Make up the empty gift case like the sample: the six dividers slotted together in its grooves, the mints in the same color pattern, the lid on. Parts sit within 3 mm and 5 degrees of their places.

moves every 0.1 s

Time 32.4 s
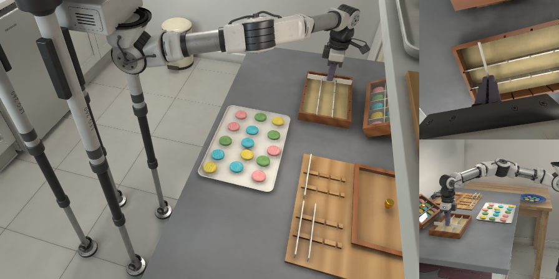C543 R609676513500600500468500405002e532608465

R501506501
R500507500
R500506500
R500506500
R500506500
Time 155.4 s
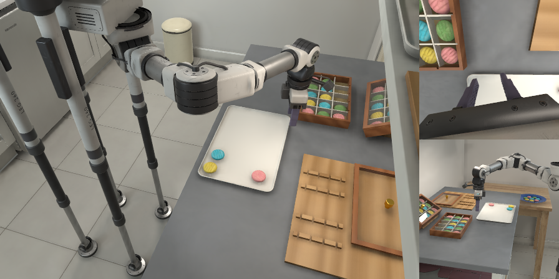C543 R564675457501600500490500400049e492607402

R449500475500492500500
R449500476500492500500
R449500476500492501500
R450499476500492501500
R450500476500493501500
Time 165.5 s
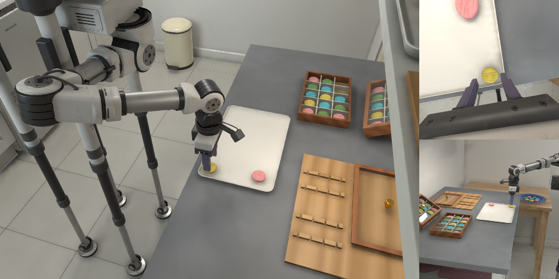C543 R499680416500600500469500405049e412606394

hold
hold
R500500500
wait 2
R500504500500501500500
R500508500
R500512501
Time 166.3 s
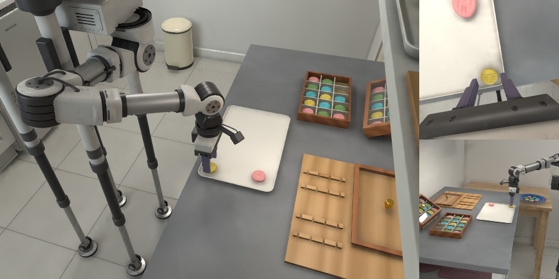C543 R498682415500600500468500405049e412607393

R500513500
R500509500
hold
hold
R500501500500500500488
hold
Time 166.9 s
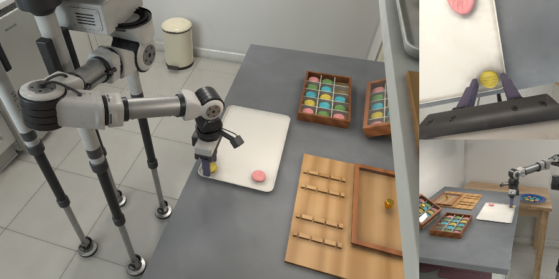C543 R498685415500600499468499405049e413608393

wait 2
R500501501
hold
R500500501
R501493501
R503485503
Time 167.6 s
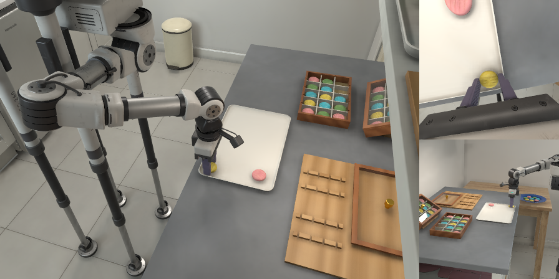C543 R498684415500600500468500405040e413608393

R514479510
R526478519
R537483527
R542489531
R545493534
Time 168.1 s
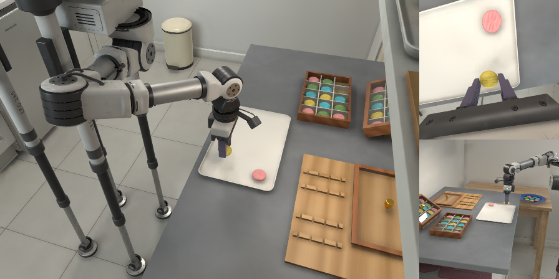C543 R512676425500600500468500405040e430603389

R545495534
R545498534
R545499533
R546500534
R546500534
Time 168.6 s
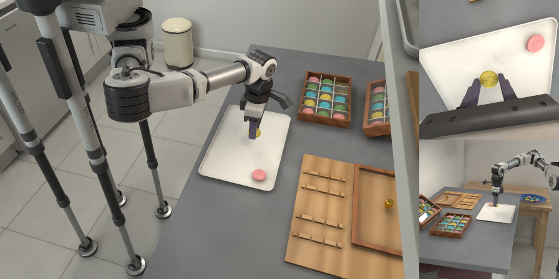C543 R535674442500600500468500405040e462601390

R546500534
R545500533
R545500534
R545501534
R546501534
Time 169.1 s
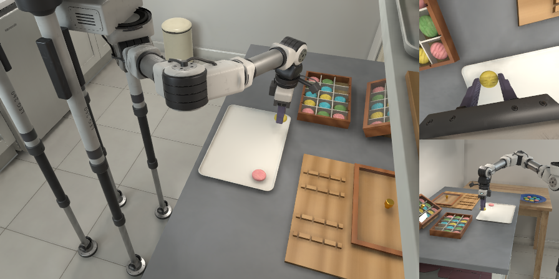C543 R557674459500600500468500405040e489603401

R546500533e545509530
R545500533
R545500533
R546500533
R546500533
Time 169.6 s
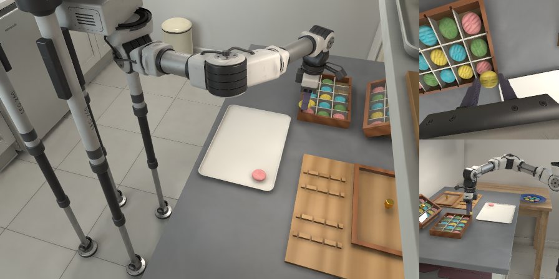C543 R580674476500600500468500405040e511607418

R546500533
R546500533
R546501533
R546501533
R545502532500499499500
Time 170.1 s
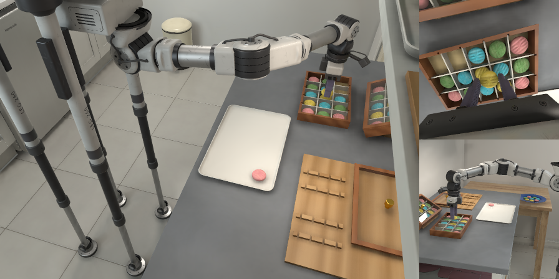C543 R603674492500600500468500405040e527612443

R542504530
R534508524
R524512516
R513513507
R505511501
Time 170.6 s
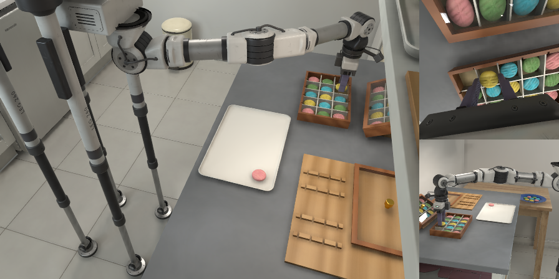C543 R618679503500600501469501405040e534619469

R501507499
R500504499
hold
hold
R500500500
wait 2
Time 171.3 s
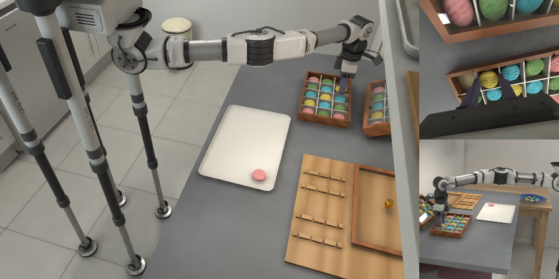C543 R618681503501600500469501405040e534619468

hold
hold
R500500500500500500505
hold
hold
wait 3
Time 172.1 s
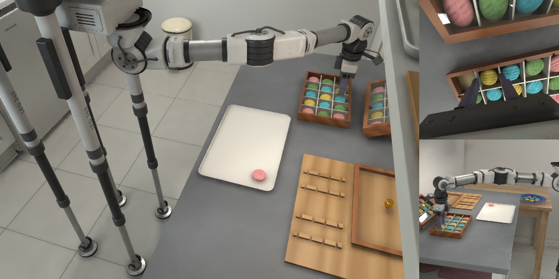C543 R618681503501600500469501405045e534619468

R499496499
R497490497
R491486489500498500504
R480487477500496500500
R471492466500493500500
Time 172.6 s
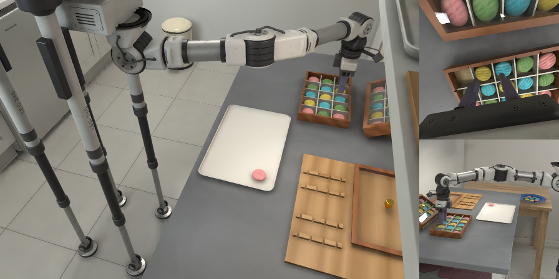C543 R614676499501600500471500404045e533616459

R465495460500493500500
R463498459500492500500
R462499458500491500500
R462500458500489499500
R462500458500489500500
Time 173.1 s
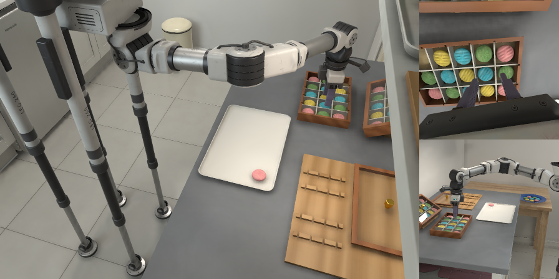C543 R596675479502600500486500401049e520610429

R463500458500489500500
R463500458500489500500
R463500457500489500500
R463499458500489500500
R463499458500490499500
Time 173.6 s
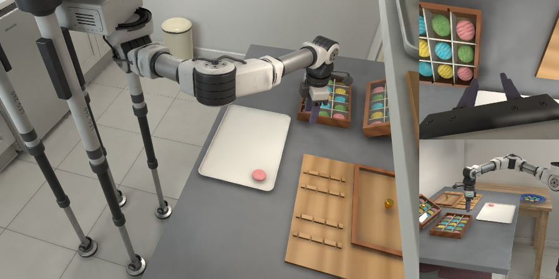C543 R578675458504600500505500400049e501607408

R463500458500490499500
R463500458500489500500
R463500459500489500500e453504474
R463500459500490500500
R463500458501490499500
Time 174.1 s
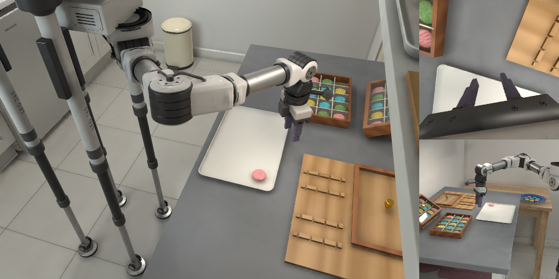C543 R559675437505600501523499403049e477608393

R463500458501490500500
R463500458500491500500
R463502459500491500500
R464503459500491499500
R467506462500492499500
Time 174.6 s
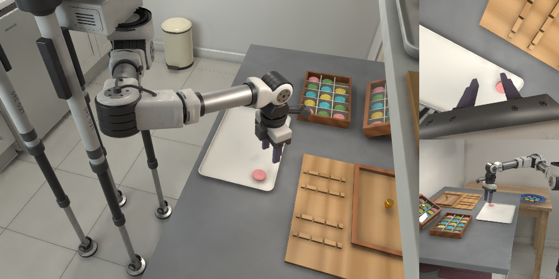C543 R540676416506600502538500408049e451609387

R472508468500493500500
R480511478
R490511489500498500500
R497508496
R499505499
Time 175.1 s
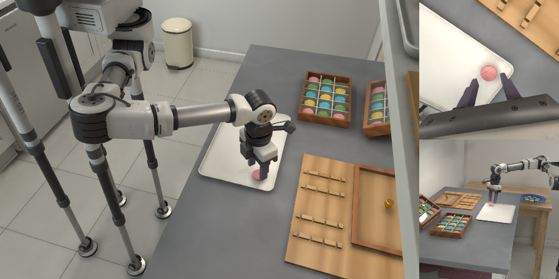C543 R532680407507600503545500411049e439612387

hold
hold
hold
R500504500
R500508500
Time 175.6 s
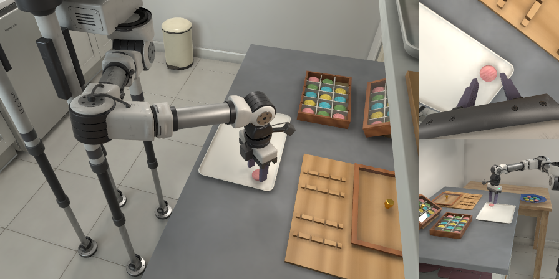C543 R531682406507600503545499411049e439613387

R500513500
R500513500
R500509501
R500504501
hold
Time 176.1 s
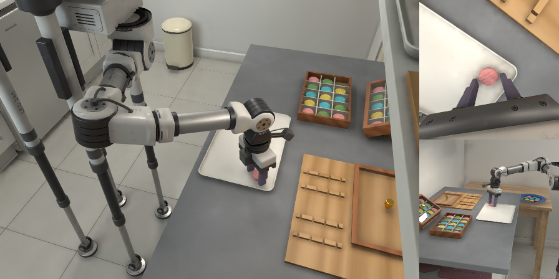C543 R531686407507600503545499411049e440615386

R500500500500500500489
hold
hold
hold
R500498500
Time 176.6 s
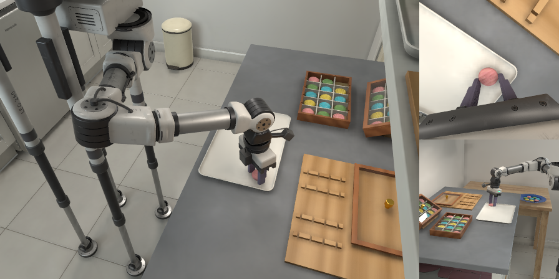C543 R531686407507600503545499410039e440615386

R501492500
R503484502
R510478512
R519477523
R528481534
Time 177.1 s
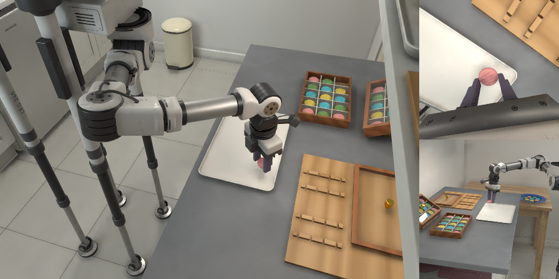C543 R536677412507600503545499411039e444611387

R532487539
R535492543
R535495544
R536497544500500500500
R535499543
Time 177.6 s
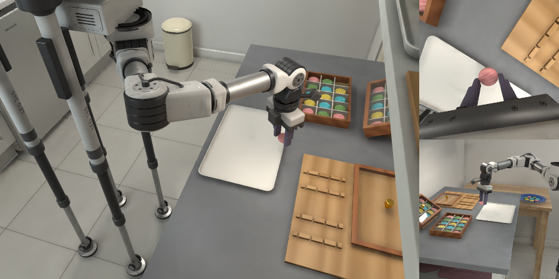C543 R554674434506600503545499410039e467608390

R535500543
R535500544
R536500544
R536500544
R536500543
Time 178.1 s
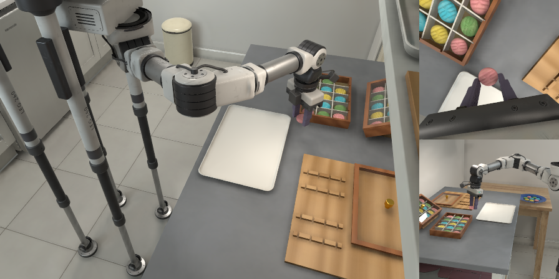C543 R572674456506600503545500410039e492608401

R535500543
R535500543
R535500544
R536500544
R536500544
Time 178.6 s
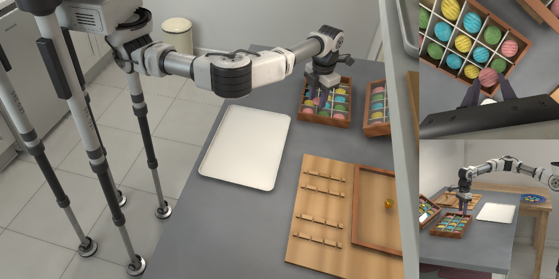C543 R590674477506600503545500410039e513610419

R535500543
R535500543
R535501543
R536501543
R536501543
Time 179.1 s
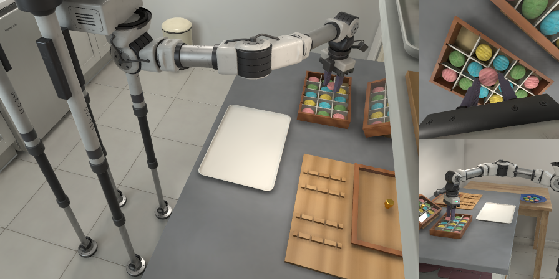C543 R608674499506600503545500410039e528613444

R535501542
R530503537
R525505529
R516507517
R508508508
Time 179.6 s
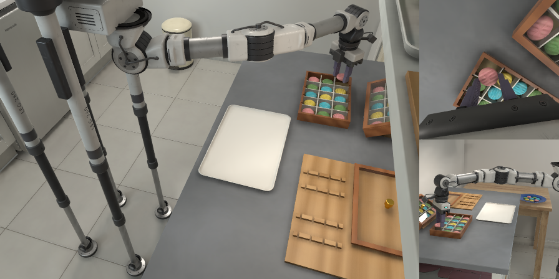C543 R619676514506600503545500410039e534618472

R503506501
R502503501
hold
hold
hold
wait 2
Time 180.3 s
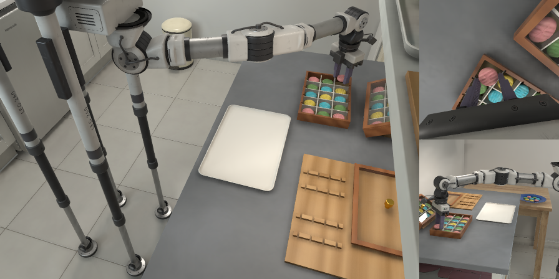C543 R620677514507600503545500410039e534619473

R500501499
R500503498
R500506499
R500508500500499500505
R500507500
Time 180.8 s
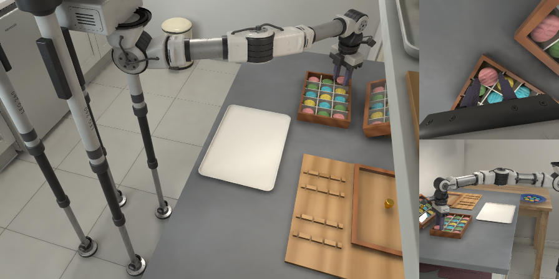C543 R620680514507600503545500411039e534620473

R500503500
hold
R500498500
R500493500
R500487499
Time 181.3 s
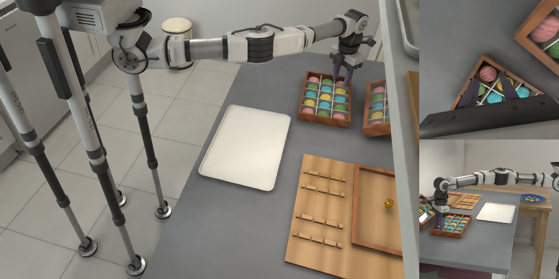C543 R620679514507600503545500411044e534620473

R499484496500497501500
R497486492500492501460
R496490487499487501460
R495494482499484501460
R494497477499482502500
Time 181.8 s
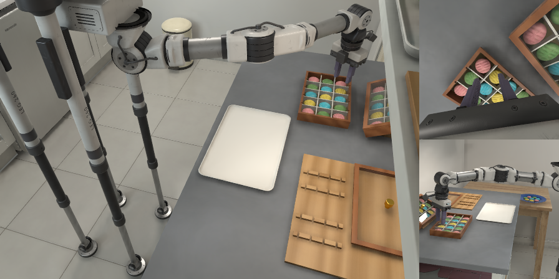C543 R618673508505600503561500421032e534616468

R493498473499482502461
R493498471499483501500
R493499470499484501500
R493500471499483501500
R493500473499483501500
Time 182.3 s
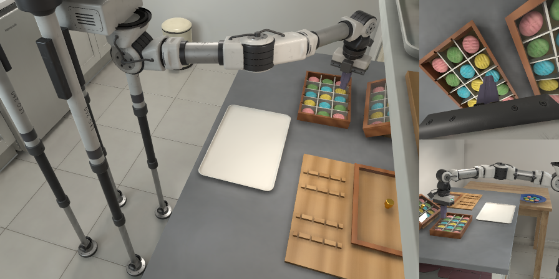C543 R615673493502600502582500443000e532615455

R493500473499483501500
R493500472499484501500
R493501472498484501500
R494501474498485501500
R495503482499490500500
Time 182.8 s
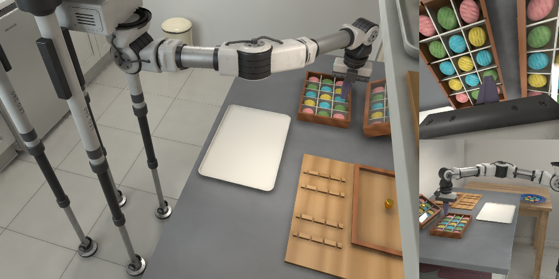C543 R612673480501600500594499467000e528615445

R498505490500495500500
R499505497
R500503499
hold
hold
R500501500
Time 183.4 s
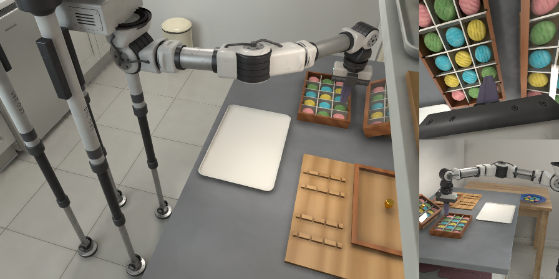C543 R611675479501600500595499469000e528615442

R500503500
R499505500
R499506500500501500500
R500506500
R500506500
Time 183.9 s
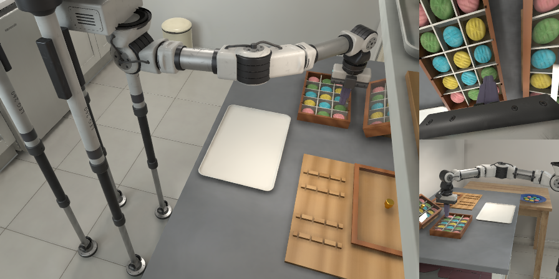C543 R611677479501600500595499468000e528616442

R500506500
R500507500
R500507500
R500506501
R500505500
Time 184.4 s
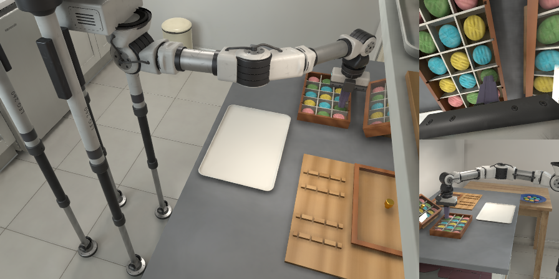C543 R611680479501600500595499468000e528618442

R500504500
R500503500
R500502500
R500502500
R500502500
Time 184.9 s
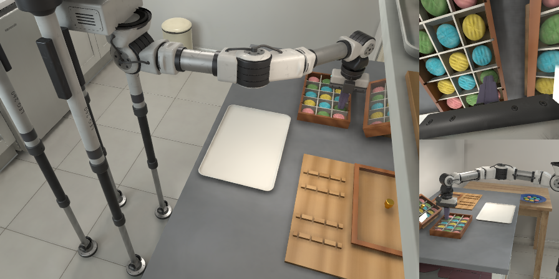C543 R611682479501600500595499468000e528619442

R500502500
R500502500
R500500500
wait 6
R499500500
R499501500
R499502500
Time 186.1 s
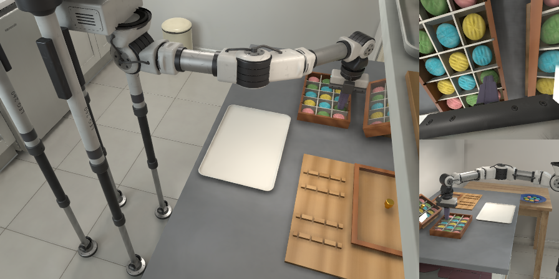C543 R611682479501600500595499468000e528619442

hold
R499502501
hold
R498502501
R498502502
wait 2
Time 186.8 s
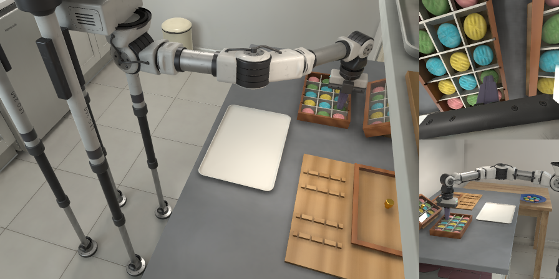C543 R610682479501600500595499468000e527619441

hold
R500498501
R499495501
R500489500
R500486500
R500485500
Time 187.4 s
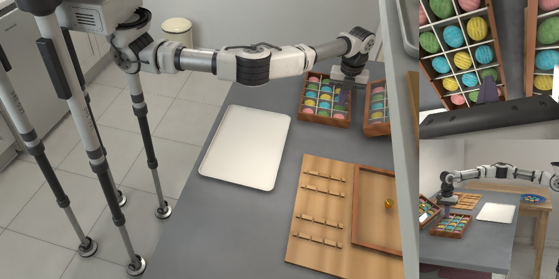C543 R610678479501600500595499468000e527617441

R500488500
R500492500
hold
R500499500
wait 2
R499494493500500500534
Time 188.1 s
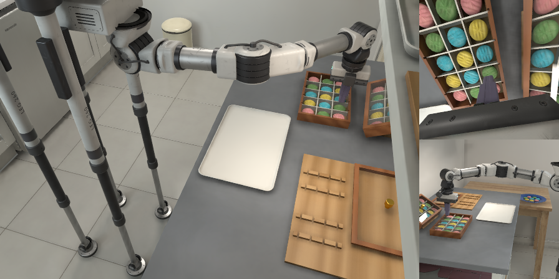C543 R610675479501600500595499468000e527615441

R497489484
R494488468
R491492457
R490495448
R489497446
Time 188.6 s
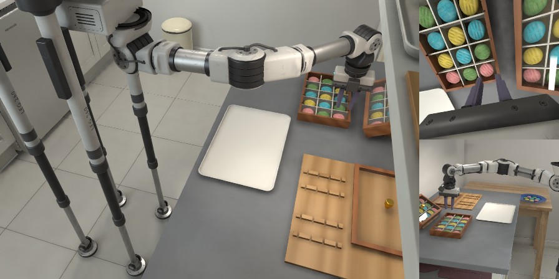C543 R607671463501600500595499468034e522613431

R489498445
R489499445
R489500445
R489500444500501501500
R489500445
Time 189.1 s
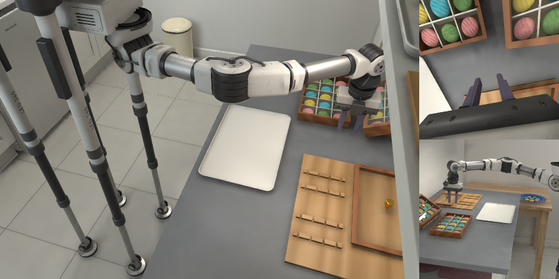C543 R601670435501600500595500468034e512613417

R489500445
R489501445
R489501444
R489500445
R489500447
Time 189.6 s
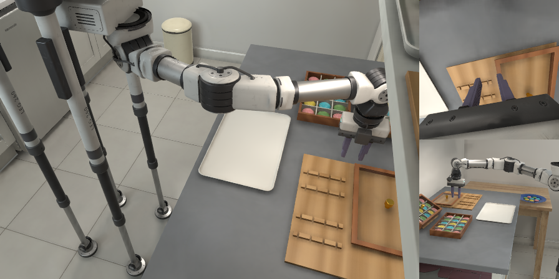C543 R595670408500600501595500468034e505613410

R491500453
R492502461
R495502474
R497502484
R499501493
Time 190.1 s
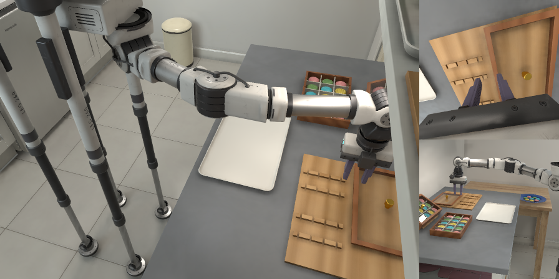C543 R592671391500600501595500467034e503615408

hold
R500500499
hold
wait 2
B504499500
B516496500
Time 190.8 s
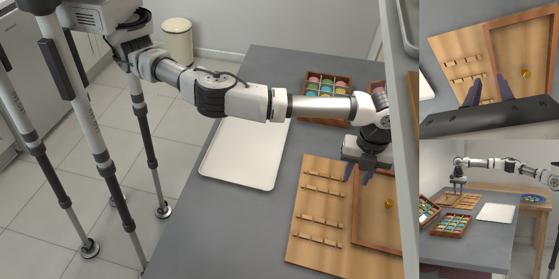C543 R592671390500600500595500468034e503615408

B532491500
B546488500
B550487500
B544489500
B529492500
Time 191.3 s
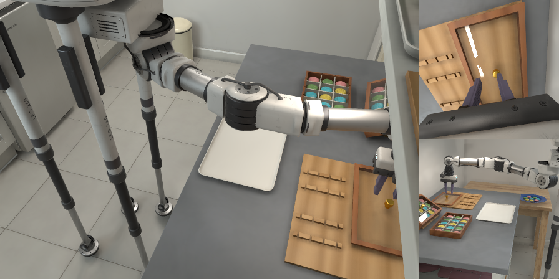C543 R610671378500600500595500467034e521615397

hold
hold
hold
hold
R501502499
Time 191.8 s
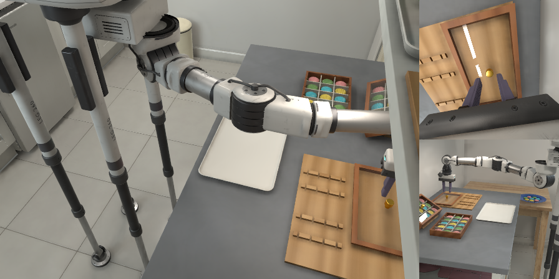C543 R611671377500600500595500468034e523615395

hold
hold
hold
hold
R500505501
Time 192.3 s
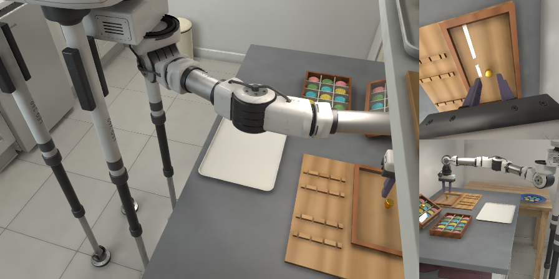C543 R612671377500600500595500467034e523615395

R500510503500501499500
R500514502
R500515501
R500516500
R500516500
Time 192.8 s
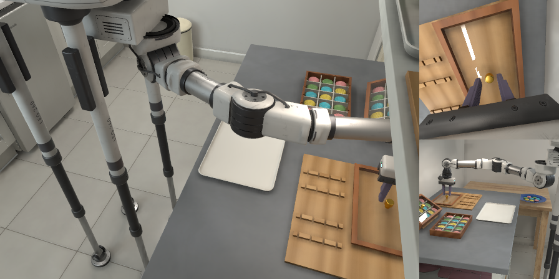C543 R612676377501600500594499467034e522618394

R500510500
R500504500
hold
R500500500500500500466
hold
hold
